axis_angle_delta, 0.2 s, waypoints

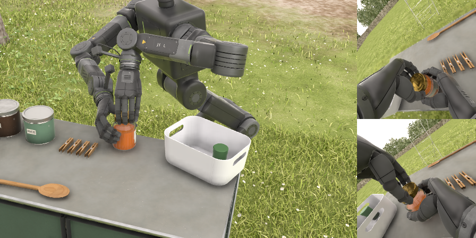R 407 392 59, -44 83 -34, 88 47 0, 65, tips 15 6 124, 21 86 125, 4 87 126, -12 87 122, -27 83 109. L 413 389 109, 0 0 -100, -49 -87 0, 53, tips 15 -11 124, 21 -78 126, 4 -80 125, -12 -73 122, -27 -88 110. Camera 862 1426 732, -46 -74 -49, -86 50 6

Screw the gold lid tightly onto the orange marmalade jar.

right position: 0.0 0.0 0.0; rotation: -0.16 0.11 0.98 0.1; gripper: 4.9; thumb: 0.1 3.4 -0.6; index: -0.1 -1.8 -0.2; middle: 0.0 -0.9 -0.2; ring: 0.1 -0.5 0.0; little: 0.0 0.0 0.0
left position: -0.1 0.0 -0.1; rotation: 0.00 0.00 -1.00 19.0; gripper: 3.7; thumb: 0.0 -4.1 -1.1; index: -0.1 2.2 -0.5; middle: 0.1 1.3 -0.3; ring: 0.1 0.3 -0.1; little: 0.0 -0.1 0.0
